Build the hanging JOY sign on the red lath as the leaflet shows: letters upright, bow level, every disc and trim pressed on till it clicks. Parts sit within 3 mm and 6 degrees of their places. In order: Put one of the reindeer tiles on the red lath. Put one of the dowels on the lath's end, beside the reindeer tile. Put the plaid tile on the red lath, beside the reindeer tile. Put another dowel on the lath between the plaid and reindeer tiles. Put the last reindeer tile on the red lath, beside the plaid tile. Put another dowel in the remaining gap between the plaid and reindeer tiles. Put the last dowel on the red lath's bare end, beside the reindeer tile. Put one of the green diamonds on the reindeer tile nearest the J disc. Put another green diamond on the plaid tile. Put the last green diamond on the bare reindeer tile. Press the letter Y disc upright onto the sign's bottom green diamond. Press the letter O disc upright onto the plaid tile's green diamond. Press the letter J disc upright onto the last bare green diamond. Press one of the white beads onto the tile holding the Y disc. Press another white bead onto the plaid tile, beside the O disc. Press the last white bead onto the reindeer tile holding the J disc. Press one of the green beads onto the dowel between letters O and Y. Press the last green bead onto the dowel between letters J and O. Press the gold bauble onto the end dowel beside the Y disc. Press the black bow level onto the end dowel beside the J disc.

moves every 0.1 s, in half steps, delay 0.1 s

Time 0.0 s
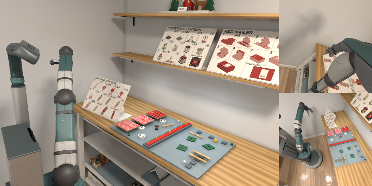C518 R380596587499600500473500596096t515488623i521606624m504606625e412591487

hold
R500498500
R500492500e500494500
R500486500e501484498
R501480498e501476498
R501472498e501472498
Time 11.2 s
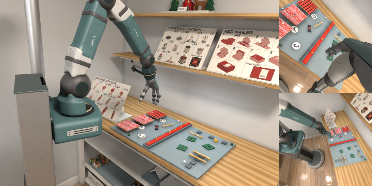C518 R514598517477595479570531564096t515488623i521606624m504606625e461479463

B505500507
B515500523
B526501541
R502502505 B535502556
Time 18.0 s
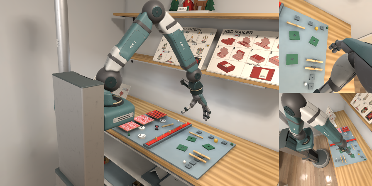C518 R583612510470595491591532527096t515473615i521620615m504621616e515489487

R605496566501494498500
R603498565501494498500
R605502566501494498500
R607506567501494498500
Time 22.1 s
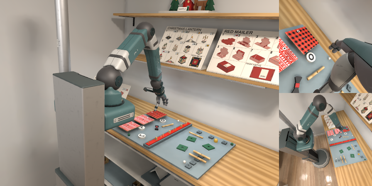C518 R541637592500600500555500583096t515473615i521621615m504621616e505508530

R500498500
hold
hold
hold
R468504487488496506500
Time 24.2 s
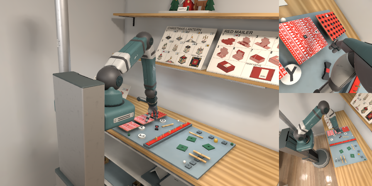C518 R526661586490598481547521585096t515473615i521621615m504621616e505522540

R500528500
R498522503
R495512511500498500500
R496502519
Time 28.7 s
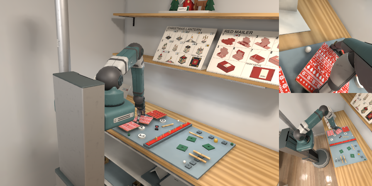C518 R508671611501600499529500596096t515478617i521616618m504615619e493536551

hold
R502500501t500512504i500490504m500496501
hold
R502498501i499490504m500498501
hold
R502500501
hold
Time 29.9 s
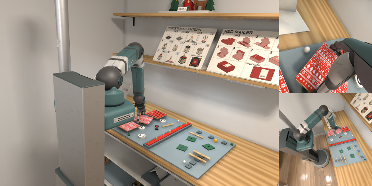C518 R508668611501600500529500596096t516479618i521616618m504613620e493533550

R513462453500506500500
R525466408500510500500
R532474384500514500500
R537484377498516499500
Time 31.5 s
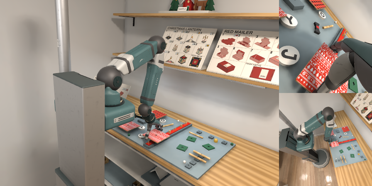C518 R528663542503600498565500576096t514479618i521616619m504613621e521524529

hold
hold
R501500498502502501500
R503500500503504500500
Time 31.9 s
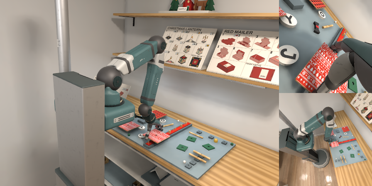C518 R528663542503600498565500576096t515478618i521616619m504612621e521524529

R503504500
R502508501
R500510500
R498512499
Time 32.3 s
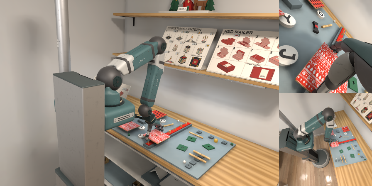C518 R529665542503600499566499575096t515478618i521616619m504612621e522526530

R498512499
R500510500
hold
R500502500
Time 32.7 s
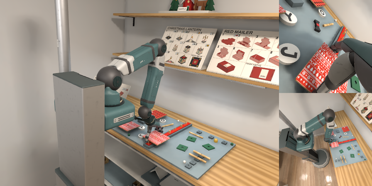C518 R529667542503600499566499575096t515478618i521616619m504612621e522528530

hold
hold
R500496500t499506502i500492503
R500494500t500502501i500497501m500499500
Rt500499499i500501499m500501499
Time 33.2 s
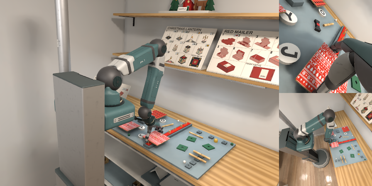C518 R529667542503600499566499575096t515479618i521616618m504612621e522527530

Rt501497498i500503498m500503498
Rt500495497i500504497m500505496
Rt498496497
Rt499498498m500504498
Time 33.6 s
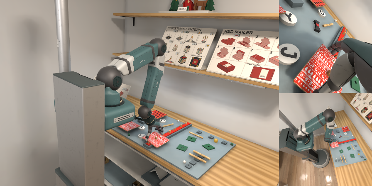C518 R529666542503600499566499575096t516474615i521620616m504616618e522527530

Rt500499499m500503499
Rm500503500
hold
R500496500m500501500
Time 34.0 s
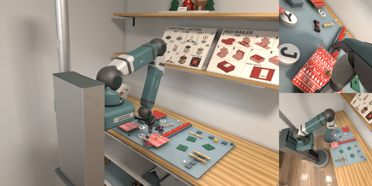C518 R529666542503600499566499575096t515473614i521621615m504621616e522527530

R500476500
R500456500m500500499
R500442500
R500446500
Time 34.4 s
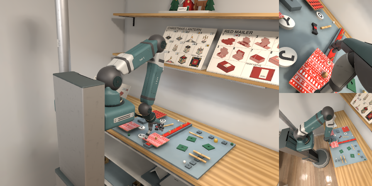C518 R529659542503600499566498575096t515473614i521621615m504621616e520519527

R500466500
hold
R500498500
hold
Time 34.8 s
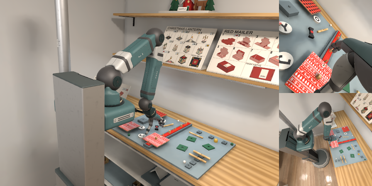C518 R529654542503600499566499575096t515473614i521621615m504621615e518514525

hold
Rt500501501i499498502m500493502
Rt501505504i497493505m500463502
Rt501510507i495488508m501434483
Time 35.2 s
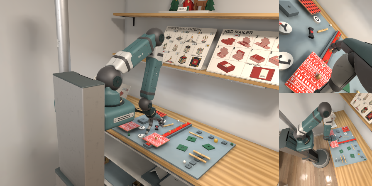C518 R529654542503600499566499575096t515474615i520619617m504608618e518514525

Rt498513507i495487507m502436462
Rt501510505m502462460
Rt501506503
Rt501503501
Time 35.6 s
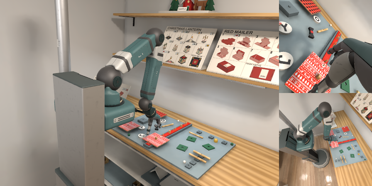C518 R529654542503600499566499575074t516487623i515606623m506544578e518514525

Rm500499496
hold
R500490500m500500499e500490500
R500474500e500474500
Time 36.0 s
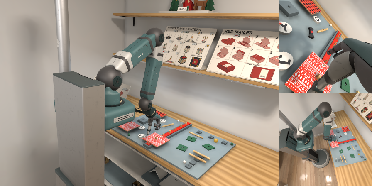C518 R529654542503600499566499575072t515488623i515606624m506543574e518514525

R500462500e502462501
R500462500e502462501
R500472500e502472501
hold
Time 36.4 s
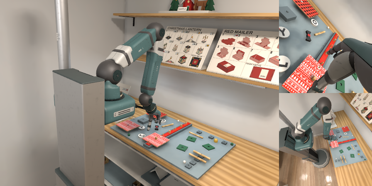C518 R529646542503600499566499575072t515488623i515606624m506544574e518506525

hold
hold
R500498500
hold
R506496512498498499500t500511502i500492502
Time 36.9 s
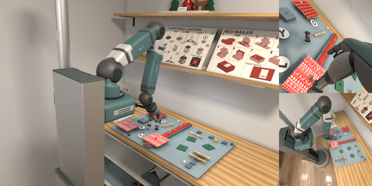C518 R529646542503600499566499575072t515488623i515606624m506544574e518506525

R528492547496488495500t500514502i500488502
R549488580492478490500t500513501i500488501
R559492597489472488500i500488494
R559498600490472486500i500489489
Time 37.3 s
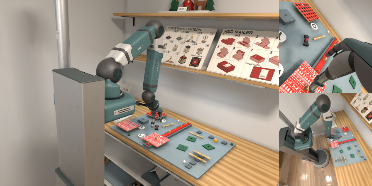C518 R536644553508600496558499581050t516503627i515592625m506544574e515504526

R559506600492474487500t500500497i501488483
R559512597493474485500t500505493i501490488
R559518597493474485500t500511485i501490493
R557524596494476484500t500511484i500497498
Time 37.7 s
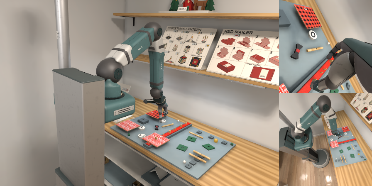C518 R549646573519598492541500591037t516507621i516576609m506544574e515511531

R554534594494476484500t500510488i500495499
R551548587496478485500t501509495i500497500
R542568573498482486500t499500501i500496499m500500499
R529574552498486489500t500497500i500499500m499500500
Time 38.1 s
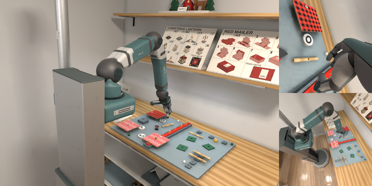C518 R561654592530595491526501597021t516521607i517571607m506544574e518526538

R513550526t501502499m499500500
R503518507502498497500m500500501
R498500499m501500500
Ri500499500
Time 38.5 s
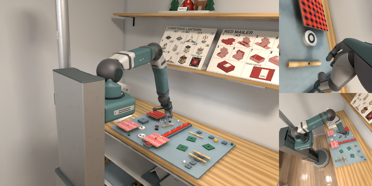C518 R564663597534594492521500598020t517522606i517570607m506544574e518534539

Rt500505498i501494498m500500498
Rt499500500i500499500m499500500
Rt500500501i500502501
Rt500499501m500500501
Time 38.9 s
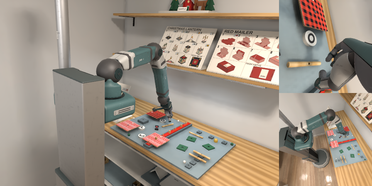C518 R563663597534594493521500598016t517524606i517567607m506544574e518534539

hold
hold
R487524501500498500500
R477544506500496500500
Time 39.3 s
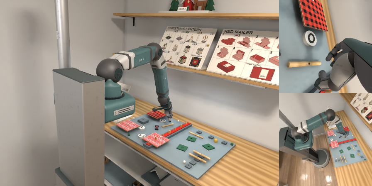C518 R563664597534594493521500598018t517524606i517570608m506544574e518535540

R479546505
R492534504
R498526499
R498524499
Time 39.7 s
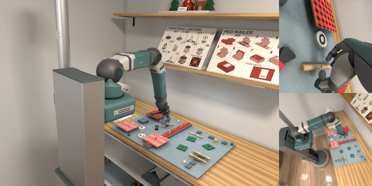C518 R560672597534594493520500598018t517524606i517570608m506544574e518542541

R500516500
R499506502
hold
hold
hold
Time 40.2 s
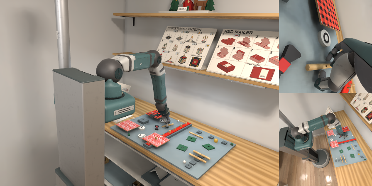C518 R560674597534594493520500598018t517524606i517570608m506544574e518544541

hold
Rt500505500i500495500
hold
Ri500495500
Rt501502500i501495500
Ri501495500
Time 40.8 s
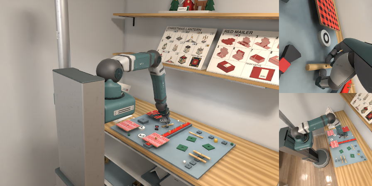C518 R560674597534594493520500598011t517528606i517565608m506544574e518544541

Rt501502500i501495500
Rt500503500i500495500
Rt500504500i500495500
Rt500504500i501495500
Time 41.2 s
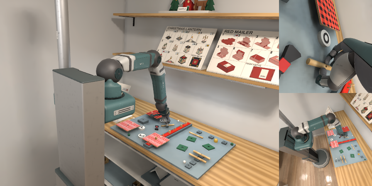C518 R560674597534594493520500598005t518531607i518559608m506544574e518544541

Rt500501500i500499500
Rt500500499i500498498m500500499
Rt500502498i500496497m500500497
hold
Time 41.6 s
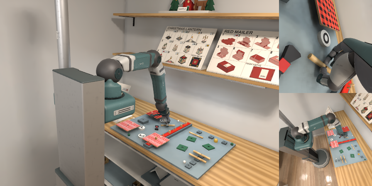C518 R560674597534594493520500598003t518532606i518557608m506544574e518544541

Rt501503499i501497499m500500497
Ri501496499m500500497
Rm500500497
R500502500501506506500t500502499m500500497
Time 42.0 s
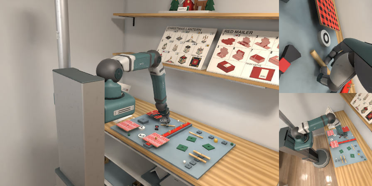C518 R560674597534594494520500598001t518534606i519556608m506544570e518544541

R503502500504518515500m500500497
R503502500506528523500
R503502500507532525500m500501497
R504502498510534524500
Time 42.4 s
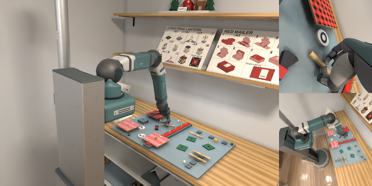C518 R560674597522597492533500594001t518534606i519556608m506544566e518543541

R504502498511534522500
R504502498511534522500
R502502497512534521500
R502502497511528515500
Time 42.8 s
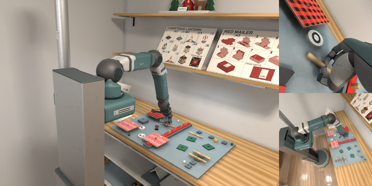C518 R560674597505600497555500584002t518534606i519556608m506545564e520544540

hold
hold
R500502500500500500500
hold
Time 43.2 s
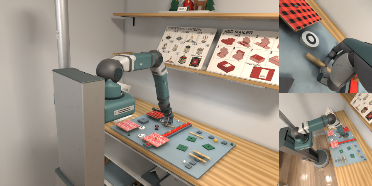C518 R560674597500600501562499578002t518534606i519556608m506545564e520544540

R500498500
R500490500
R500478500
R500468500
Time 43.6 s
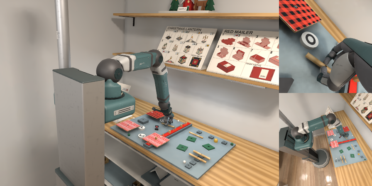C518 R560672597500600501562500578002t518534606i519556608m506545564e520542540

R489458480
R472448446500502500500
R456450416499504502500
R446462399499506502500
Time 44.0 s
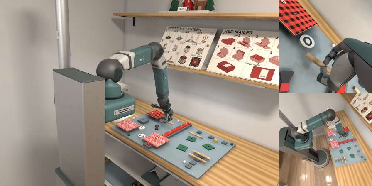C518 R555663588500600501563499577002t518534606i519556608m506545564e519528537

R444476392499506502500
R442486391500508500500
R440490390502508501500
R441494388499508502500
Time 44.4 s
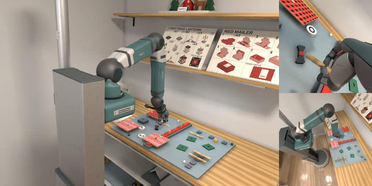C518 R543659566500600502567499574002t518534606i519556608m506545564e519519533

R441496388499508502500
R441498388499510502500
R441502388499512502500
R443504389499512502500
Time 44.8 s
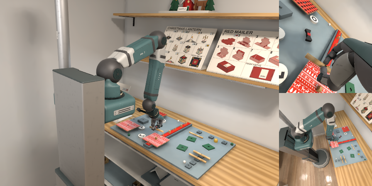C518 R530658543499600502572499569002t518534606i519556608m506545564e523518529

R448512400500512500500
R457524419500510500500
R472526446500508500500
R488516475
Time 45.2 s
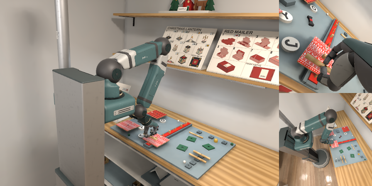C518 R521661526499600503577499564002t518534606i519556608m506545564e529529528

hold
hold
hold
R500502500
R500504500
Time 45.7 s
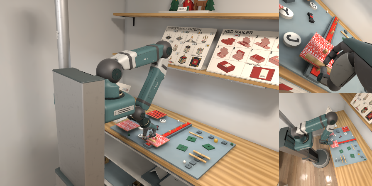C518 R521662525499600503577499564002t518534606i519556608m506545564e530530528

R500508500
R502510501
R500512500
R500512500
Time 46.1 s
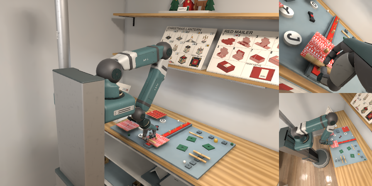C518 R521664526499600503577499564002t518534606i519556608m506545564e530532528

R500514500
R500514500
R500514500
R500514500
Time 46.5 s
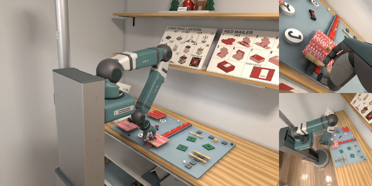C518 R521667526499600503577499564002t518534606i519556608m506545564e530535528

Rt501502499
hold
hold
hold
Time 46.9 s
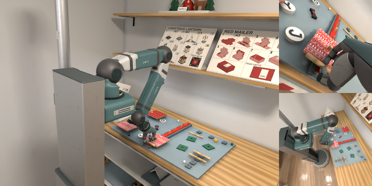C518 R521668526499600503577499564002t518534607i519556608m506545564e531536529

R500500500i500498499
Rt500501500i500499500
Rt500499500i500501500
Rt500496501i500503500
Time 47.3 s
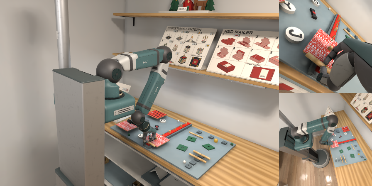C518 R521668526499600503577499564002t519533607i519556609m506545564e531536529

Rt500495501i500505500
Rt499498500i499506500m500499504
Rt499501499m500500506
Ri499502499m500500506
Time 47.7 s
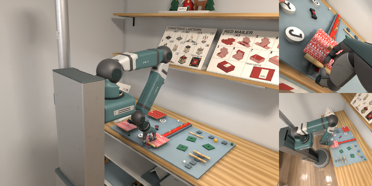C518 R521668526499600503577499564008t518530607i518562608m506544568e531536529

Rm500500506
hold
Rm500500502
Rm500500501
hold
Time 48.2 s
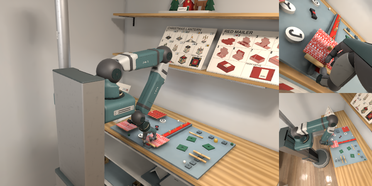C518 R521668526499600503577499564007t518531606i518563608m506544573e531536529

R500496500
R500472500
R500446500
R505432503
R507436507
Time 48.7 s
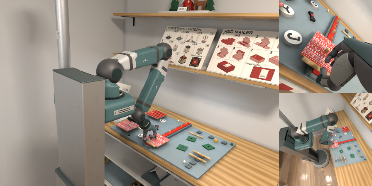C518 R521661526499600503577499564007t518531606i518563608m506544574e529526527

R505460506
hold
hold
hold
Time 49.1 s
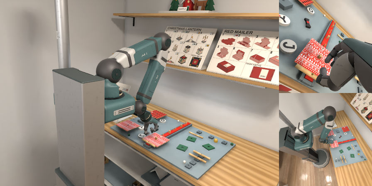C518 R522654527499600503577499564007t518531606i518563608m506544574e527520526

Rt500499502i500502502m500500502
Rt500487511i498517508m499502510
Rt500462515i497536508m498527535
Rt497445504i501551502m498565538
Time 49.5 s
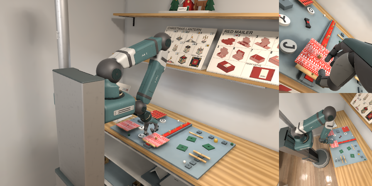C518 R522654527499600503577499564032t518517618i516581616m505548589e527520526

Rt496450492i502543495m499579521
Rt498468486i505528491m500557501
Rt500486490i504515493m500526494
Rt501495495m500511495
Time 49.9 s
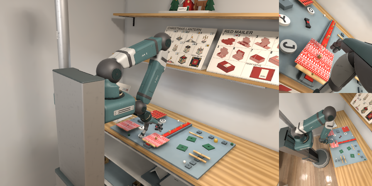C518 R522654527499600503577499564096t515466609i520627609m504625611e527520526

Rt500498497i501503498
R497496525499494502500t500506505i500494505m500496504
R495488570498480503500t500505505m500495504
R489484607494472505500i500494504m500495504
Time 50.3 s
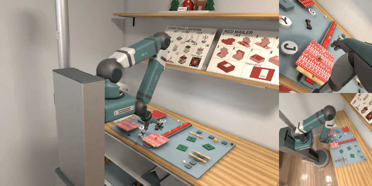C518 R522653532498600502573501568096t515468611i521625611m504625613e523516528

R486488622492470504500t500503502i500495503m500496503
R485492623492470504500
R486496622492474504500t500503501m500497502
R486496622494476505500t500501501i500501499m500501500
